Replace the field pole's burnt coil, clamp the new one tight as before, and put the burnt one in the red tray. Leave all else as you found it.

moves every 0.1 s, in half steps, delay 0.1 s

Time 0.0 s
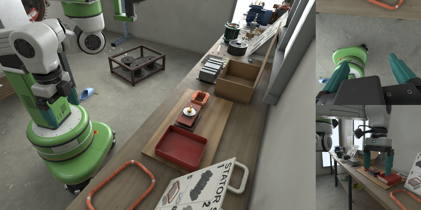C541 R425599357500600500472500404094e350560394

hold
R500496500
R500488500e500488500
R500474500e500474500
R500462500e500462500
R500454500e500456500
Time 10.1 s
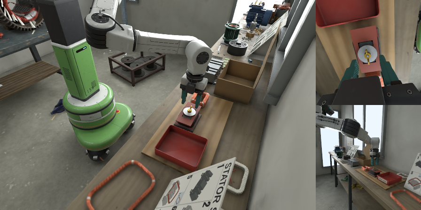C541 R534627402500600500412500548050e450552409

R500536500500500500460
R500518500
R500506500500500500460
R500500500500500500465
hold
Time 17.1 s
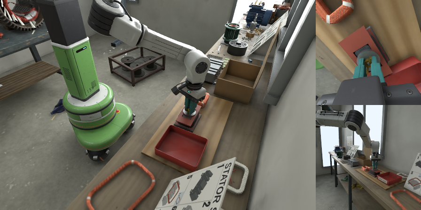C541 R534635401500600500571500429016e457539408

R499500502500458500500
R500498500500482500500
hold
hold
hold
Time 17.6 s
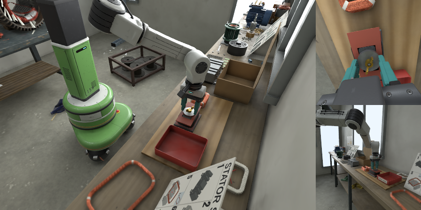C541 R534635402500600500588500452048e458537408

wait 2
R500500500500544500500
R500500500500588500500
R500498500500606500500e491512501
R498498499500606500500
R500500500500606500500
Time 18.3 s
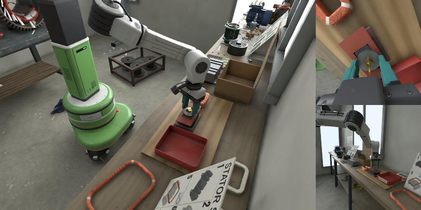C541 R534635402500600500553500415048e457539408

R500500500500606500500e495518502
R500500500500606500500
R500498500500606500500e495516502
R500500500500606500500
R500500500500606500500e492520503
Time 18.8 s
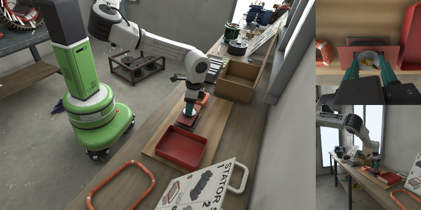C541 R534635401500600500459500409048e455544408

R499500502500606500500
R500498500500606500460e492518503
R500500500500606500460
R500500500500606500460e492522505
R499500502500606500500
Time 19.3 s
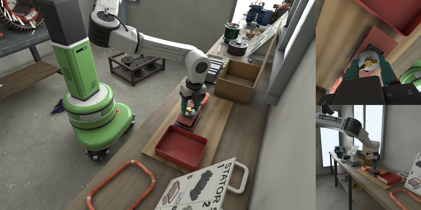C541 R534634401500600500401500483048e453550409

R500498500498600499500e493522506
R500500500500564500462
hold
hold
R499500502500496500500
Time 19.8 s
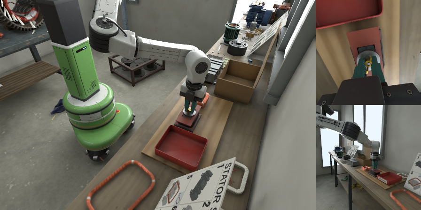C541 R534634401500600500413499549017e452555410

R499500502500476500500
R499500502500452500500
R499500502500422500500e502478494
R499500502500400500500
R499500502500392500500e507474494
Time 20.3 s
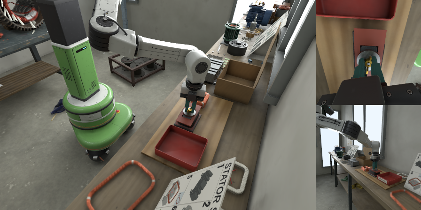C541 R534634401500600500402500517016e452552410

R499500502500390500500
R499500502500390500500e508474495
R499500502500390500500
R499500502500390500500e506474496
R499500502500390500500
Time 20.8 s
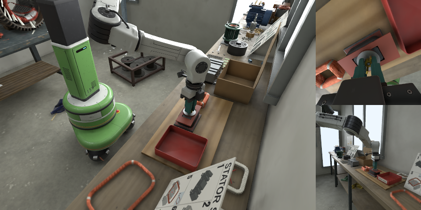C541 R534634401500600500433500426016e454546408

R499500502500390500500
R499500502500388500500e510476497
R499500502500388500500
R499500502500390500500
R499500502500390500500e507484498
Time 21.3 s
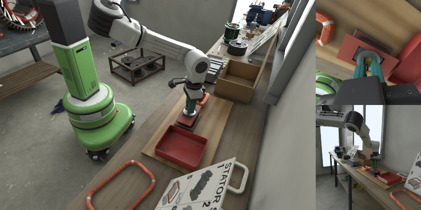C541 R534634401500600500528500404016e456540408

R499500502500396500532
R499500502500424500500
R499500502500458500500
R499500502500484500500
hold
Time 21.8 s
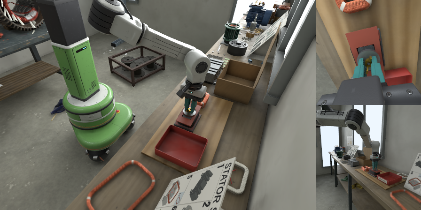C541 R534634402500600500587500450021e457537407

hold
R500498500500504500500
R500500500500522500500e500498500
R500500500500548500500
R500498500500578500500
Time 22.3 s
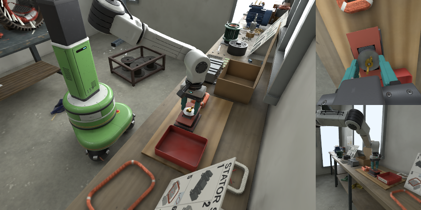C541 R534634402500600500584500446048e457537407

R500498500500600500500e493514502
R498500499500612500500
R500500500500614500500e493514502
R500500500500614500500
R500498500500612500500e493514502
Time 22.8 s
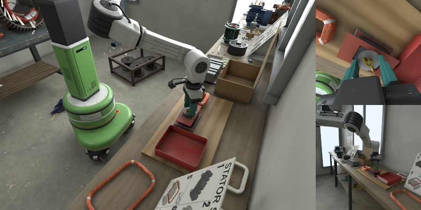C541 R534634402500600500511500401048e456541408

R500500500500612500500
R500500500500614500500
R500500500500614500500e492520503
R500500500500614500460
R500500500500614500460e494522504
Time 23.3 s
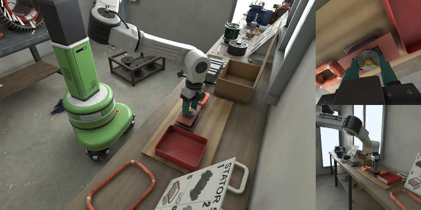C541 R534634401500600500419500441048e454547409

R499500502500614500460
R500498500500612500460e489524506
R500500500500606500463
R496500499500568500500
hold
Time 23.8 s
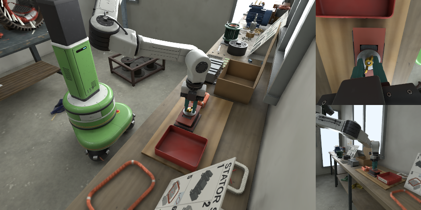C541 R535634402500600500408500539018e452554410

hold
R498500499500500500500
hold
hold
R498500499500452500500e504482495
R498500499500406500500
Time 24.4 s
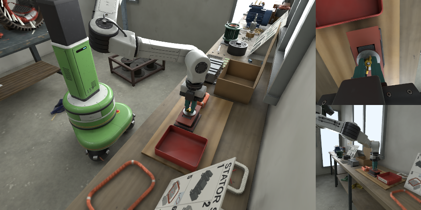C541 R534634402500600501411500546016e452555410

R498500499498386499500e507468492
R498500499498384499500
R498500499500384500500
R498498499499384502500e508472495
R500500500497384501500
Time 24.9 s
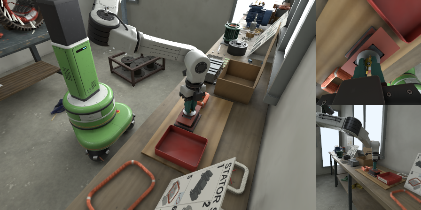C541 R534634402500600500415500448016e453548409

R500500500500386500500e512476496
R500500500500386500500
R500500500500386500500e510478497
R502500501500386500500
R502500501500386500500e511480498
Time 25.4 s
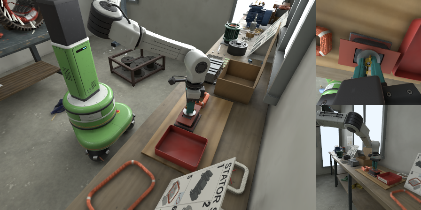C541 R534634401500600500503500400016e455542408

R501500503500386500500
R501500503500390500532
R501500503500410500500e509486499
R501500503500434500500
R501500503500464500500
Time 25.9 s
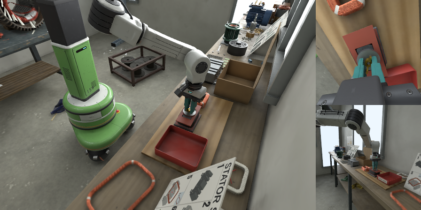C541 R534634401500600500582500443022e457537407

R500498500
hold
R500498500500504500500
R500498500500524500500
R500500500500548500500
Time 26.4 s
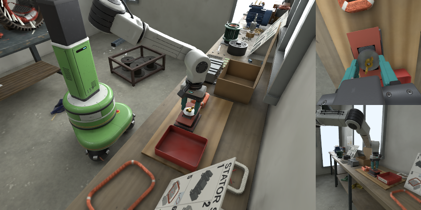C541 R534634402500600500586500449048e458537407

R498500499500578500500e496510500
R498500499500600500500
R500498500498612499500e491510501
R499500502500614500500
R500500500500614500500
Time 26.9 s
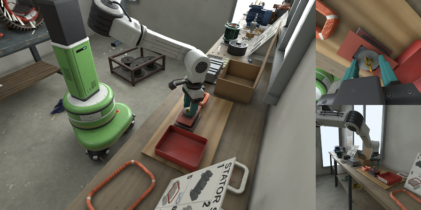C541 R534634401500600500521500402048e456540408

R500500500500614500500e495518502
R500498500500612500500
R500498500500612500500e490516503
R500500500500614500500
R500500500500614500460e494524504
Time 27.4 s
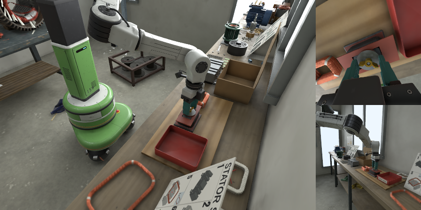C541 R534634401500600500426500433048e454545408

R498500499500614500460
R499500502500614500460e492524505
R499500502500612500500
R500500500498604499460e496522505
R500500500498568499463
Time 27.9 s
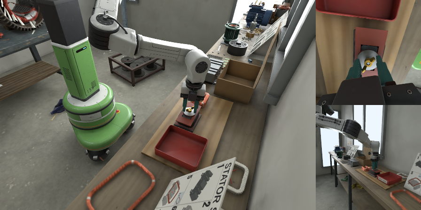C541 R534634402500600500405500530033e452552410

R498500499500526500500
hold
R498498499500496500500
R498498499500476500500
R498498499500452500500
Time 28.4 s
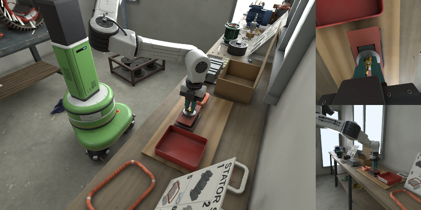C541 R534634402500600500411500546016e452554410

R498498499500422500500e502476494
R498498499500400500500
R498498499500390500500
R498498499500388500500e507470494
R500498500500388500500
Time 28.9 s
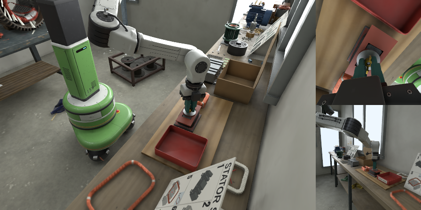C541 R534634402500600500405500469016e453549409

R500498500499388502500
R500498500500388500500e508476497
R500498500500388500500
R500498500500390500500e510476497
R502498501500390500500
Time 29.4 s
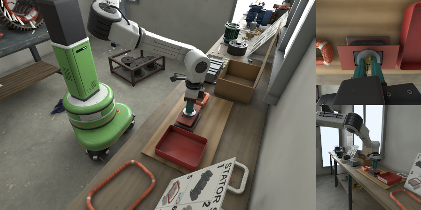C541 R534634401500600500478500403016e455543408

R502498501500390500500e511480498
R502498501500390500500
R501498503500390500500e507482498
R501498503500394500532
R501498503500424500500
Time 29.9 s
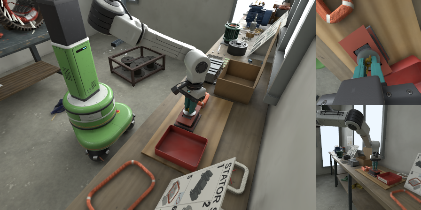C541 R534634401500600500570500429016e457538407

R500498504500458500500
hold
R500500500500496500500
hold
hold
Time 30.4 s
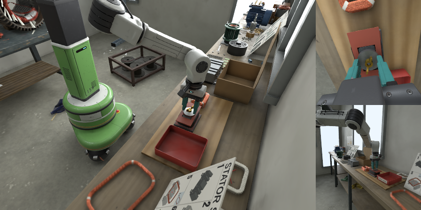C541 R534634401500600500588500452044e458537407

hold
hold
R499498502500544500500e500498500
R499498502500586500500
R500500500500604500500
R498502499500606500500e493518502
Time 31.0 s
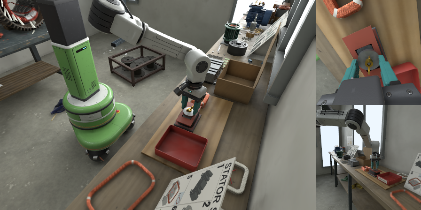C541 R534634402500600500569500427048e457538407

R498500499498606499500
R500498500500606500500e493514502
R500500500500608500500
R500498500500608500500e493514502
R500498500500606500500
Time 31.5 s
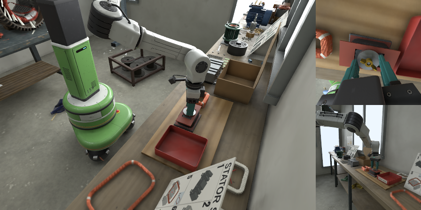C541 R534634401500600500478500403048e455542408

R500498500500606500500e495518502
R500500500500606500500
R500500500500606500460e492518503
R500500500500606500460
R500500500500606500460e492522505
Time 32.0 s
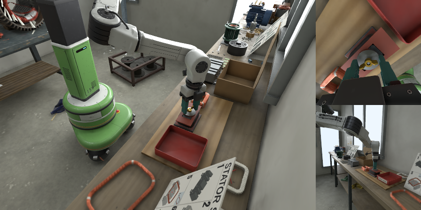C541 R534634401499600500407500465048e453547409

R500500500500606500500
R500500500498598499500e492522505
R499500502498562499460
R500498500500524500467
R500498500
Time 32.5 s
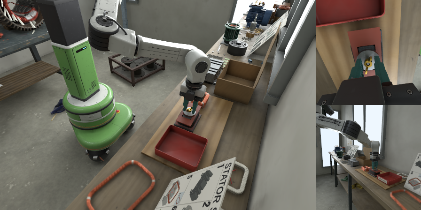C541 R534634402500600500412500547024e452553410

R498500499500496500500
R498500499500476500500
R498500499500452500500
R498500499500422500500e504478495
R498500499500402500500
